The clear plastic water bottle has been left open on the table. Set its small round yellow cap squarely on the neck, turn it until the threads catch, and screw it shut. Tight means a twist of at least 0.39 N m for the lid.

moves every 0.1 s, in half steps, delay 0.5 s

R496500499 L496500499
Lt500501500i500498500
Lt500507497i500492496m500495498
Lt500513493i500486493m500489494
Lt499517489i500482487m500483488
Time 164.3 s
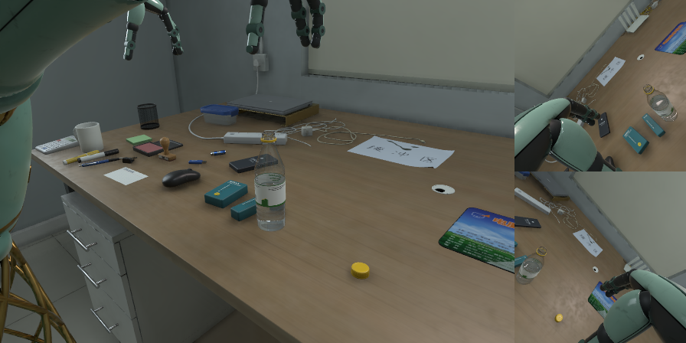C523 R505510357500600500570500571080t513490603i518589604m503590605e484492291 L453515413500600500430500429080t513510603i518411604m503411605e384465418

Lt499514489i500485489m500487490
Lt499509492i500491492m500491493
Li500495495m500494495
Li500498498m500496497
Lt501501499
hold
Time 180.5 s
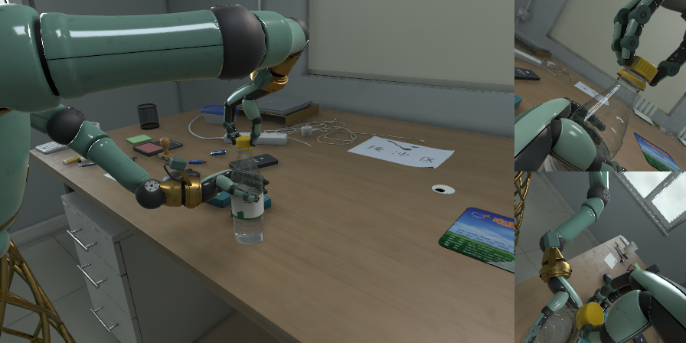C523 R490555405501600500426501567023t512519604i521556606m505555605e490509343 L496580403593517468467501405044t512496606i516434605m501445608e406547413

R498504499500586500500
R498504499500586500500
R499502498500586500500
R499502498500586500500
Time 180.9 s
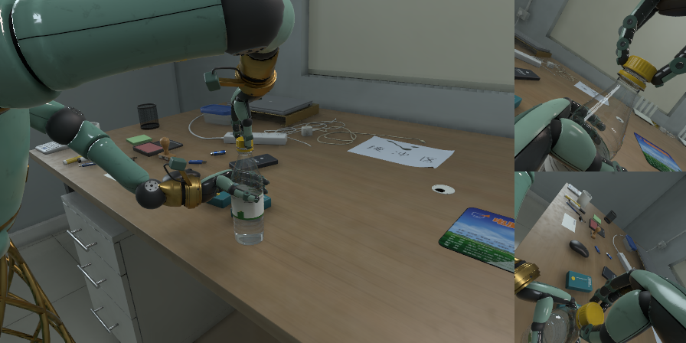C523 R490555405501600499474501597023t512519604i521555606m505555605e494502330 L496580403593517468467501405044t512496606i516434605m501445608e406547413

R499504498501588498500
R499504498499588498500
R499504498500586500500
R499504498500586500500
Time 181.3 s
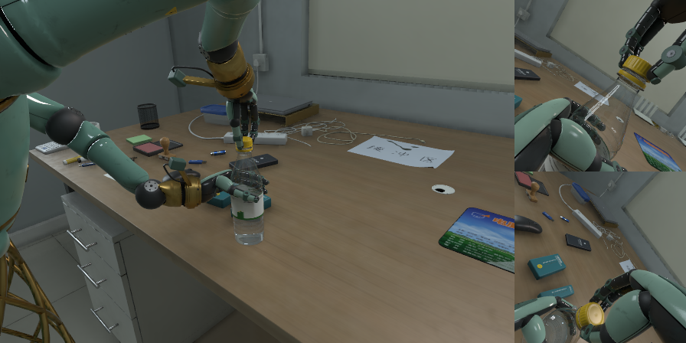C523 R490555405500600499546501589023t512519604i521555606m505555605e490491333 L496580403593517468467501405044t512496606i516434605m501445608e406547413

R499504496499586498500
R499504496499586498500t505519495i497489496
R498504499500586500500
R498504499500586500500
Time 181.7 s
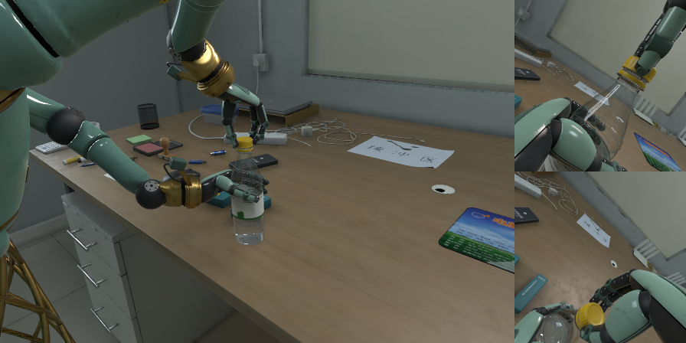C523 R490555405500600500587500549023t512519604i521555606m505555605e485488344 L496580403593517468467501405044t512496606i516434605m501445608e406547413

R497504497500586500500
R497504497500576500500
R498504499500558500500
R498504499500536500500
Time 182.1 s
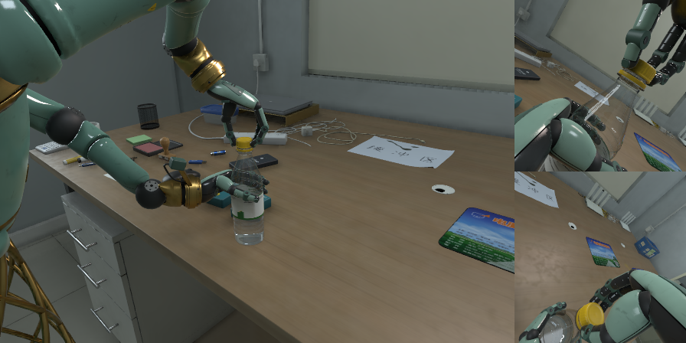C523 R491555405500600500597500477024t512519604i520555605m505555605e476490357 L496580403593517468467501405044t512496606i516434605m501445608e406547412

R498504499500516500500
hold
Rt502519495m500494499
hold
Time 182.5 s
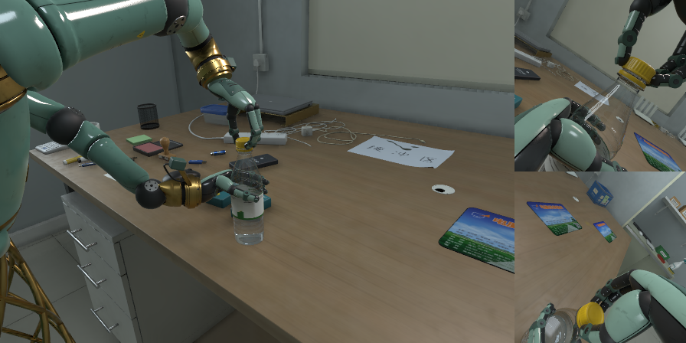C523 R490555405500600500568500426024t513519604i519556605m505555605e468499367 L496580403593517468467501405044t512496606i516434605m501445608e406547413

R499502498t501510498i499494499m500497499
Rt501500500i500499500m500499499
R499502498502498501500t500498500i500501500m500501499
R499502496502496501500t501497500i500502500m500502500
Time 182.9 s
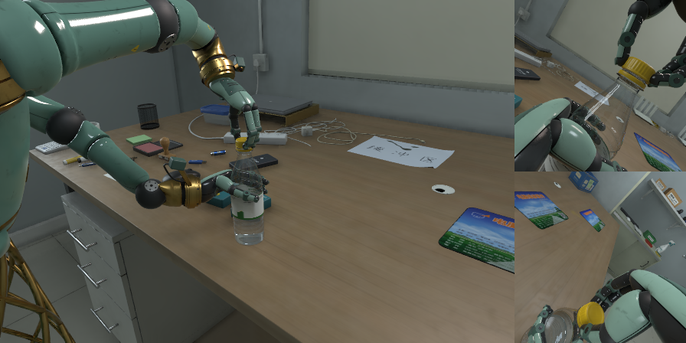C523 R490555405500600500558499419024t513519604i519556605m505555605e463504371 L496580403593517468467501405044t512496606i516434605m501445608e406547413

R499502498500480500500t501496500i500503500m500503500
R499502498500452500500t500494500i500508500m500508500
R499500496502428499500t500496500m500509500
R501498496502410499500t499498500e543446451
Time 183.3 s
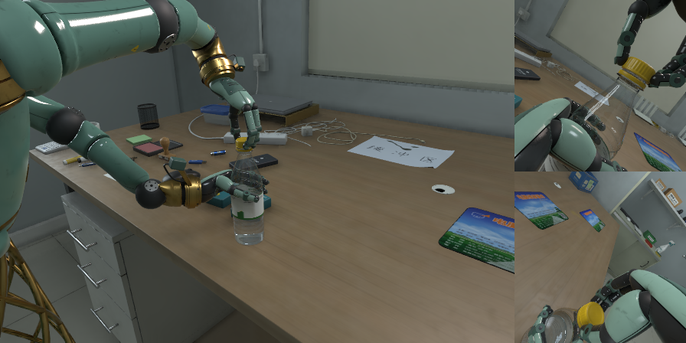C523 R490555405500600500559499419026t513518605i520557606m505557605e463504371 L496580403593517468467501405044t512496606i516434605m501445608e406547413

R501500496500402500500m501502501
R499500498499400502500m501500500
R498500499498400501500e542476439
R498500499500400500500
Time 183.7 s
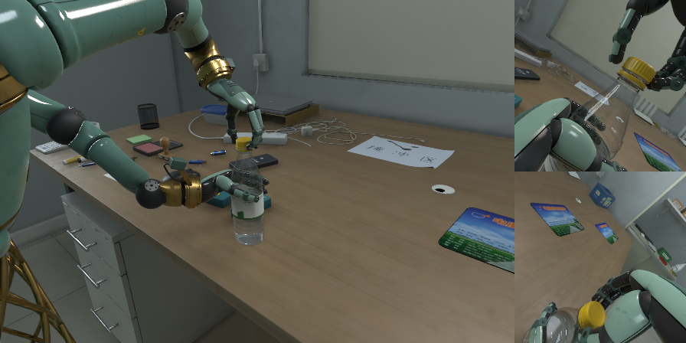C523 R490556405500600500578500437036t513513605i520563606m505562605e467498367 L496580403593517468467501405044t512496606i516434605m501445608e406547413

R499500498501408502500
R499500496500426500500
R499502498500452500500
R500502500500480500500
